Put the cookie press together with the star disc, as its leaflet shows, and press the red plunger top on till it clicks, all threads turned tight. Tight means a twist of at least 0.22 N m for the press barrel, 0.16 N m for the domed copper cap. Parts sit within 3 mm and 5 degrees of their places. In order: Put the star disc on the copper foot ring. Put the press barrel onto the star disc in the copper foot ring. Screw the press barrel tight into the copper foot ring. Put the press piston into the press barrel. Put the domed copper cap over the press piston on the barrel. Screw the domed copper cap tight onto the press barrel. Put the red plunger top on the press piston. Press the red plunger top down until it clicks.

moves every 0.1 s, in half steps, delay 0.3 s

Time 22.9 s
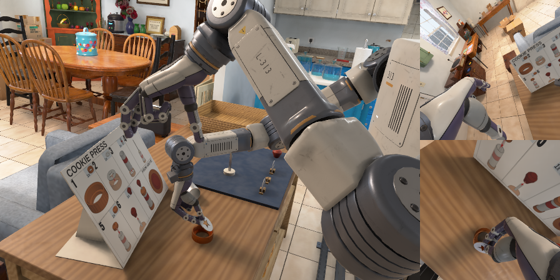C523 R506647454573567489433574510000t514541624i524552625m505553625r490543556l478542550e563585489 L486551381500600500600500490096t515512623i523394624m506394625r490460567l478461560e547542315

R500518500
R500516500
R500512500
R500508500
R500506500
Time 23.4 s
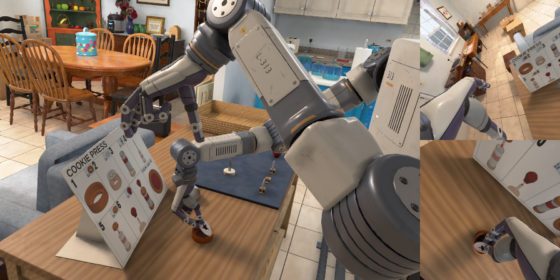C523 R506650454568572490428569510000t514541624i524552625m505553625r490543556l478542550e566588490 L486551381500600500600500490096t515512623i523394624m506394625r490460567l478461560e547542315

hold
hold
hold
Rt500509497i499495498m500496498
Rt500501500i500499500m500499500
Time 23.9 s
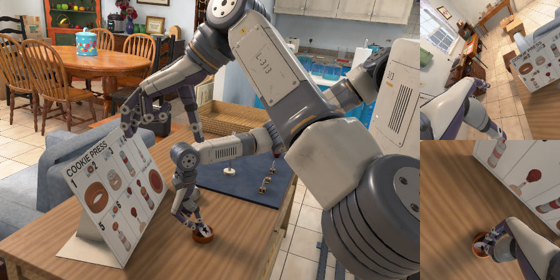C523 R506653454568572490428569510000t514541624i524552625m505553625r490543556l478542550e566588490 L486551381500600500600500490096t515512623i523394624m506394625r490460567l478461560e547542315

Rt500498500i500502500m500502500
Rt500496500i500504500m500504500
Rt500495500i500508500m500506500r500499502l500499501
Rt501495500m500507500r500500504l501498505
Rt501497500i500504500m501508501r500499503l500499504
Rr500498506l501498504
R500500500m501506502r500498505l500499504
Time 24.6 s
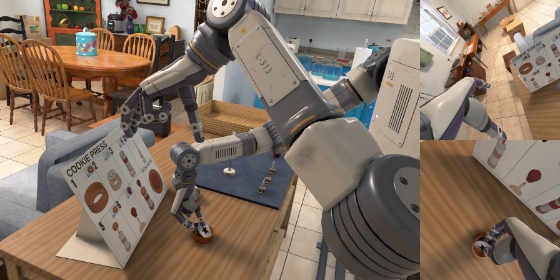C523 R506652454568572490428569510007t514535624i524559625m505556624r490542557l478541551e566588490 L486551381500600500600500490096t515512623i523394624m506394625r490460567l478461560e547542315

R497500500m501506502r500499505l500499504
R497496500
R494492500m501505502
R494490500i500499500l501500501
R492486500m500499501
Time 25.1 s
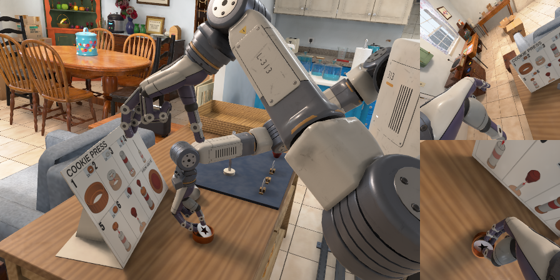C523 R506652454568572490428569510012t515533624i524561625m506561624r490540565l478539558e566588490 L486551381500600500600500490096t515512623i523394624m506394625r490460567l478461560e547542315

R493486502m499496500
R492484500m499496499
R493488502
R494490500
R497494500
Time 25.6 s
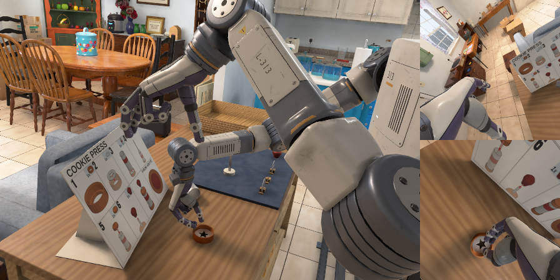C523 R504649454568572490428569510012t515533624i524560625m506562626r490540566l479539560e564587490 L486551381500600500600500490096t515512623i523394624m506394625r490460567l478461560e547542315

R497496500
hold
hold
hold
R501492499t500487500i500513500m500512500
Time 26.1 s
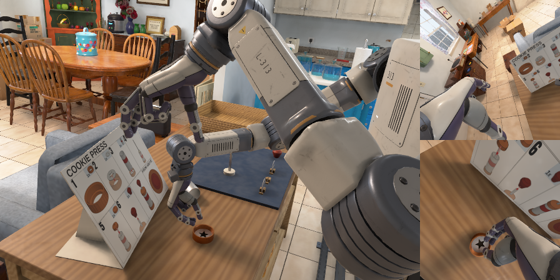C523 R503647454568572490428569510012t515533624i524560625m506561625r490540566l479539560e563586490 L486551381500600500600500490096t515512623i523394624m506394625r490460567l478461560e547542315

R500482500t500476500i499521500m500521500
R499468504500500503500t500471500i500529500m500526500
R496460513500496506500m500520500
R492458542499488513500
R486462573497480521500
R480470600497474530500
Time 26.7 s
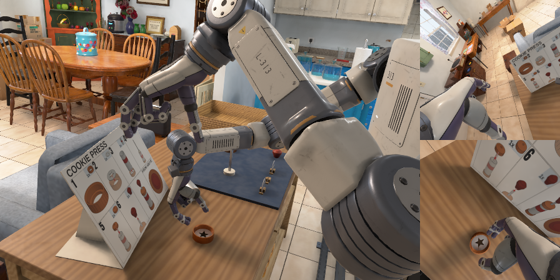C523 R503643455567573490427568510063t515507625i524586626m506585626r490540566l479539560e563586491 L486551381500600500600500490096t515512623i523394624m506394625r490460567l478461560e547542315

R478476609495472533500
R478484615492470536500
R478488617489470536500
R478492617489470536500
R477496616488470535500
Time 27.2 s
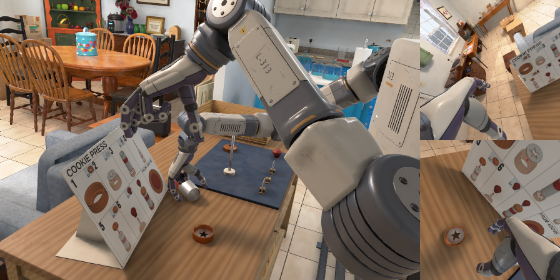C523 R498635476550586500414550493075t515501624i524592626m506592626r490540566l479539560e570585507 L486551381500600500600500490096t515512623i523394624m506394625r490460567l478461560e547542315

R477502616485470535500
R477506616484470534500
R479512610483472531500
R482520599485474526500
R487524566488482519500
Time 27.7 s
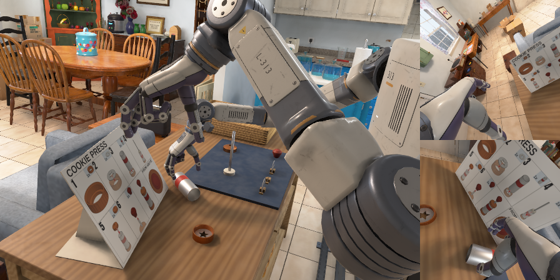C523 R491634505521598499408519465075t515501624i524592626m506592626r490540566l479539560e582584525 L486551381500600500600500490096t515512623i523394624m506394625r490460567l478461560e547542315

R492522536494490510500
R496518510
R499514501
hold
R501504501
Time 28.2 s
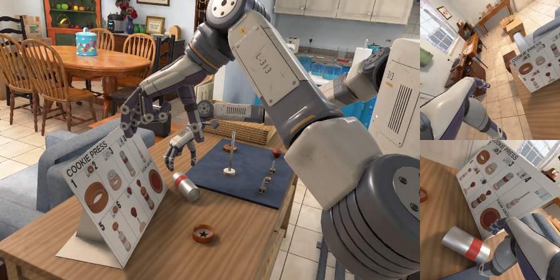C523 R487639523505599491414500449075t515501624i524592626m506592626r490540566l479539560e584582528 L486551381500600500600500490096t515512623i523394624m506394625r490460567l478461560e547542315

hold
hold
hold
R500506500t500505500i500496500m500495500
R500514497
R500526497i500496500
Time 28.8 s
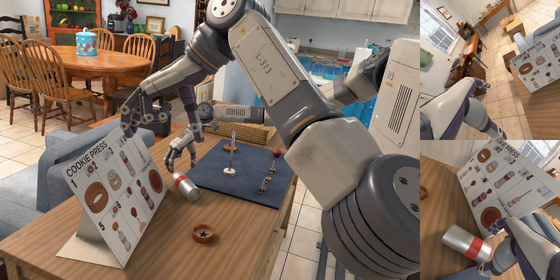C523 R487641523505599491414500449075t515501624i524592626m506592626r490540566l479539560e583583528 L486551381500600500600500490096t515512623i523394624m506394625r490460567l478461560e547542315

R500536497500498500500t500506500m500498499
R500542497t500501500m500499500
R500540497
R500536497
R500528497
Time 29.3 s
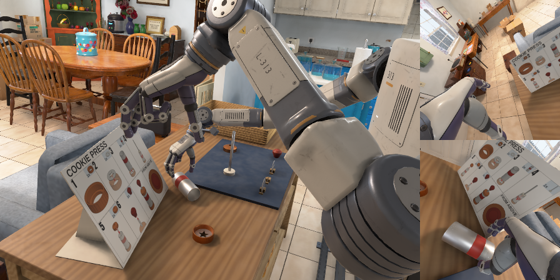C523 R488647523506599491414500449063t515508624i524587626m506587625r490540566l479539560e582583526 L486551381500600500600500490096t515512623i523394624m506394625r490460567l478461560e547542315

R500520500
R500512500
R500506500
hold
hold
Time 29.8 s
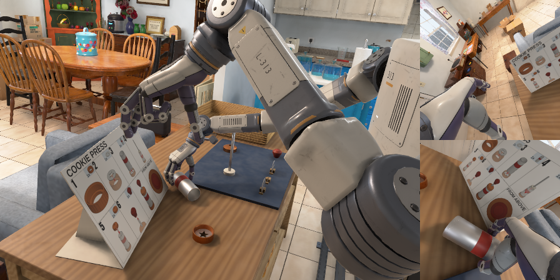C523 R488654523506599491414500449064t515507624i524587626m506587626r490540566l479539560e580585522 L486551381500600500600500490096t515512623i523394624m506394625r490460567l478461560e547542315

hold
Rt500511500i500489500m500489500
Rt500506500i500498500m500498499
Ri500498500m500497500
Ri500499500m500498500
Rt500509499i499493499m500493499r500500499l500501499
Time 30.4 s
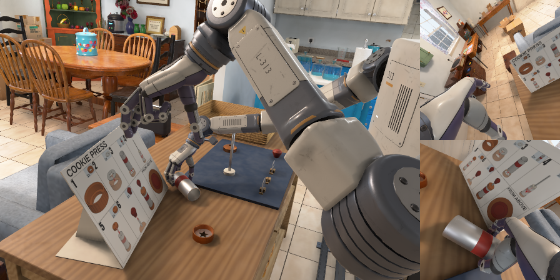C523 R488654522505599491414500449054t515512624i524581626m506581626r490540566l479539560e579585522 L486551381500600500600500490096t515512623i523394624m506394625r490460567l478461560e547542315

Rt501517498i499490499m500490498r500500497l500500497
Rt501520497i499490499m500490498
Rr500500497l501500497
R500496500t501521497i499489499m500489498r500500497
R500488500l501501498
R501472499r500500497l500500498
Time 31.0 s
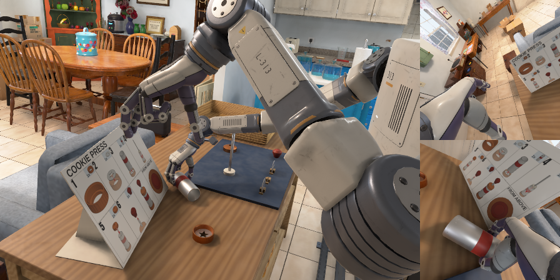C523 R488654522505599491414500449050t515514624i524579625m506579625r490540563l479539557e579585522 L486551381500600500600500490096t515512623i523394624m506394625r490460567l478461560e547542315

R501454499
R505442486507494507500r500501497l500500498e533496535
R513436464519486514500
R525440436530478521500
R532444419537474528500r499501499l500501499
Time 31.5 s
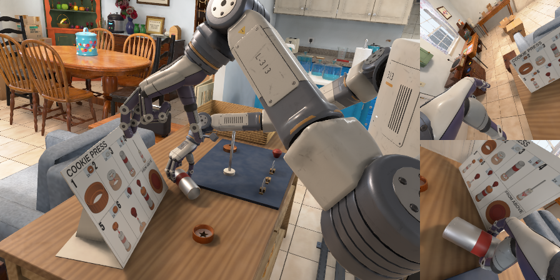C523 R488649522505599491414500449049t515514624i524579626m506579625r491540559l479539554e582585524 L486551381500600500600500490096t515512623i523394624m506394625r490460567l478461560e547542315

R537454407542470534500
R538460403542468540500
R539466399541466544500r500501499l500501499
R541472397538464547500
R542478398537462552500
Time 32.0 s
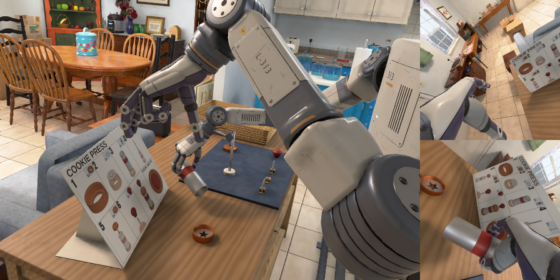C523 R493635508485597518425500434049t515514624i524579626m507579625r490542557l479540552e596586533 L486551381500600500600500490096t515512623i523394624m506394625r490460567l478461560e547542315

R545480395536460556500
R546484391533460562500
R546490388531460568500
R545498393525460571500
R542506398521460570500
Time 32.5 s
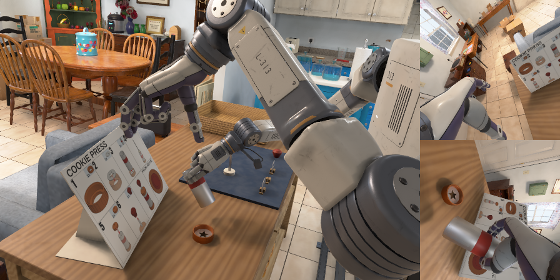C523 R501627483438570536450500414049t515514624i524579626m507579625r490542556l478541551e610593531 L486551381500600500600500490096t515512623i523394624m506394625r490460567l478461560e547542315

R535516419515468556500
R521520449508480534500
R509518478502490515500
R500516494
R500512500
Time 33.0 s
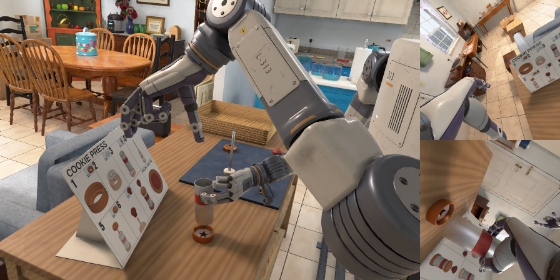C523 R510626456403518519481500402049t515514624i524579626m507579625r490542556l478541551e630606514 L486551381500600500600500490096t515512623i523394624m506394625r490460567l478461560e547542315

hold
hold
R500500500
hold
hold
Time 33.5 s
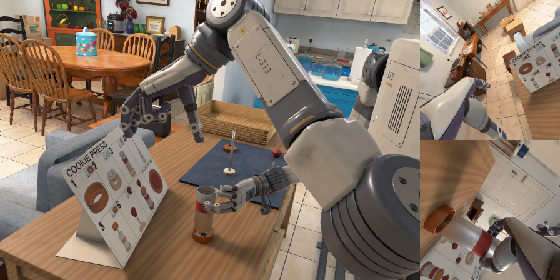C523 R511629453402511514485499401049t515514624i524579626m507579625r490542556l478541551e633609509 L486551381500600500600500490096t515512623i523394624m506394625r490460567l478461560e547542315

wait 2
R500500500
R500504500501500501500
R501508501
R503512500
R503514500
R501516499
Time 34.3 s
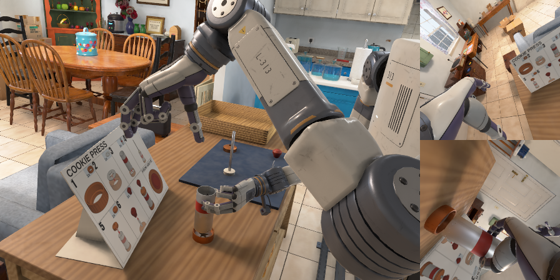C523 R511629453402510514485500401049t515514624i524579626m507579625r490542556l478541551e633609509 L486551381500600500600500490096t515512623i523394624m506394625r490460567l478461560e547542315

R501516499
R500514500
R500510500
R500508500
hold
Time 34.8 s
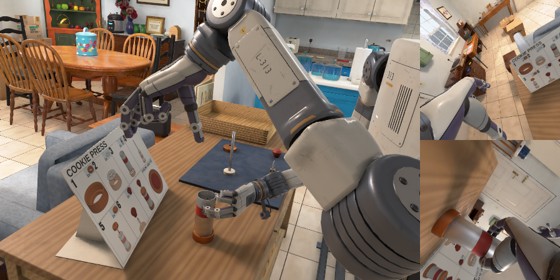C523 R512633453402510514485500401049t515514624i524579626m507579625r490542556l478541551e634610506 L486551381500600500600500490096t515512623i523394624m506394625r490460567l478461560e547542315

hold
hold
R501502501t502516498i500493499m499492498 Lt500495501i500507501m500505500
Rt501505500i500498500m500497500 L500498500i500508501
R503502500t500499500i500501500m500501500 Lt500495501m500505500
Rt500497500i500503500m501503500 Lt500496500m500505500
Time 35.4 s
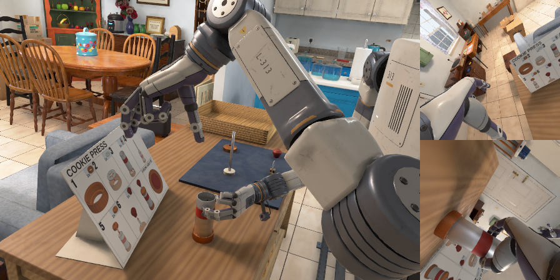C523 R512634453402510514485500401049t514514624i523579626m506579625r490542556l478541551e634610505 L486551381500600500600500490096t515512623i523395624m506394625r490460567l478461560e547542315

Rt500495500i500505500m500505500 L502512510t500492502i500503501r500500499
R497500500t501487500i500513500m500513500r500500503l500500503 L507528519t500498500i501500500
Rt501490500i500511500m500511500r500499504l500499503 L512554535503500500500
R497498500i500506500r500500505l501498506 L517572550508500500500
R500498500499498499500m500501500r500499505l500499503 L522584560513500498500
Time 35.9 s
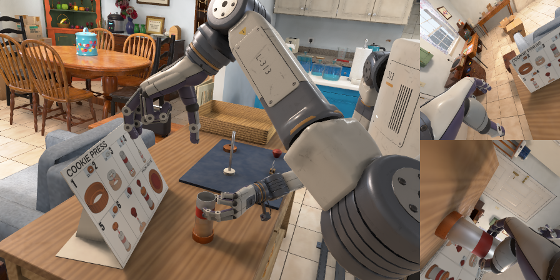C523 R512634453402510515485500401059t514509625i524584626m506584626r490542556l478541551e635610505 L487552382500600500600500490084t515502625i523404626m506402625r490460566l478461559e547542315

R499494501500494497500r500500503l500500503 L524586564518502498500
R500492503500488494500r500500502l500500502 L525586565523502499500
R499488501500480492500r500500502 L526586564525502499500
R499488504499470489500 L526586564530502497500e524560506
R498486506501464484500l501500501 L526586564532502497500e530560503
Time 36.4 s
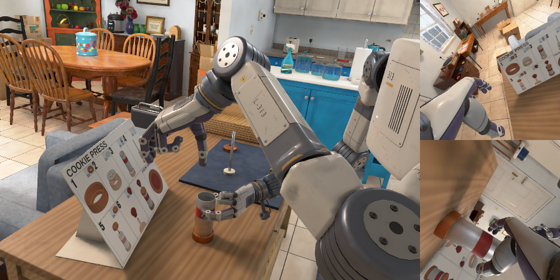C523 R512634453401512512488500401077t515501624i524592626m506592626r490541563l478540557e633609507 L492571396501599510599500490086t515504624i524403625m506403625r490460566l478461559e548553318

R498488506503456481500r500499501 L525584562535502497500
R496490507503450479500 L525584562535502497500
R495494512506444476500r500499501e379384569 L522582557532502497500
R494496513510440474500l500499501e389398540 L520580553530502497500
R494496510515434474500 L520582553530502497500
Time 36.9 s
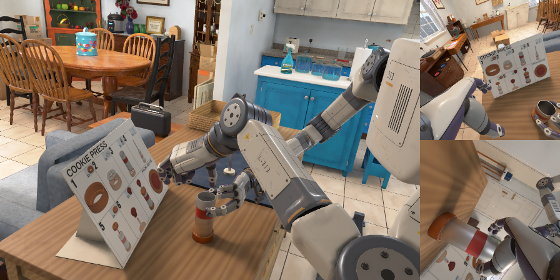C523 R512631453404523483518501402077t515501624i524592626m506592626r490541565l479540559e615594532 L499592413505593536599500488086t515504624i524403625m506403625r490460566l478461559e554569319

R492496509518430473500 L520588555530500497500
R489494506523424475500 L519594557528500496500
R489496503527422476500 L517596556527500497500
R486496501530422478500 L516598554523502499500e535548539
R487496499532422483500 L513598552518500498500e529542542
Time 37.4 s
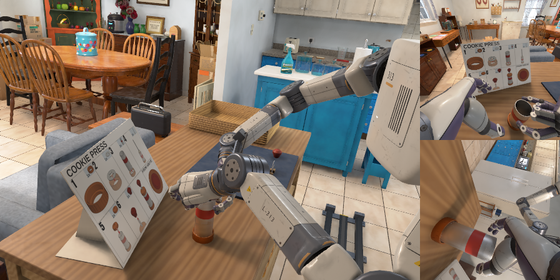C523 R511631454433546441566501425077t515501624i524592626m506592626r490540566l479539560e587570541 L504613428508581559599500486086t515504624i524403625m506403625r490460566l478461559e564585323

R488494495535420488500 L511600550515500498500e526540550
R490496494536418492500 L511602548511500499500e523540555
R488494492538416499500 L510600546507500501500e518534558
R490494491537416504500 L507592544504500501500
R494494489537416509500 L506576535
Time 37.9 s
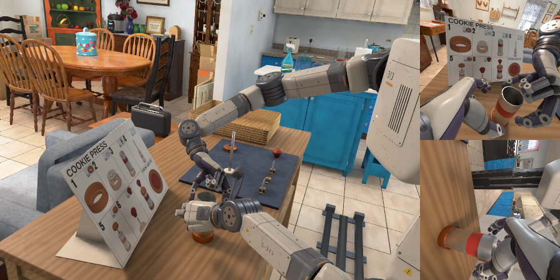C523 R511630454488570429599501484077t515501624i524592626m506592626r490540566l479539560e560560521 L508637442511569572599499485086t515504624i524403625m506403625r490460566l478461559e572597334

R496494486536414513500 L503554524
R498494487534414519500 L501534514
R498496487531414522500 L500520508
R501498490527414527500 L502510504
R502498491522414530500
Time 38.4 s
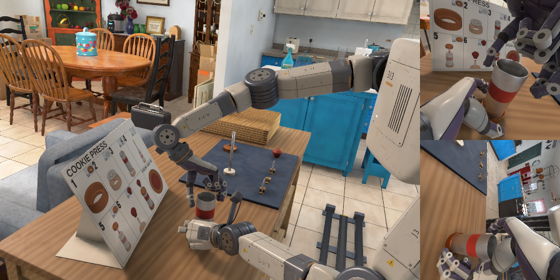C523 R510630454524589461584501554077t515501624i524592626m506592626r490540566l479539560e545553489 L510656451511567574599500485086t515504624i524403625m506403625r490460566l478461559e575603347

R504496493516418533500 L500502500
R504496496510424531500
R504498498506436527500e499474526
R504500498503450521500e503490532
R503500497499464516500
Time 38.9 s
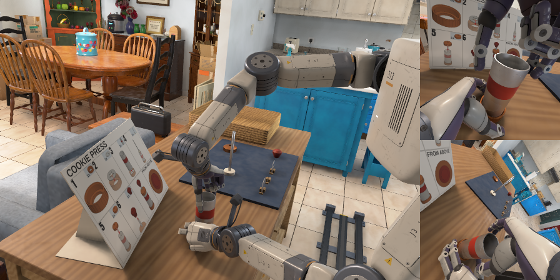C523 R510629453515599496526500597077t515501624i524592626m506592626r490540566l479539560e542541483 L510658452511567574599500485086t515504624i524403625m506403625r490460566l478461559e575604349

R501500499499476510500e502500518
R500500500500486506500
hold
hold
hold
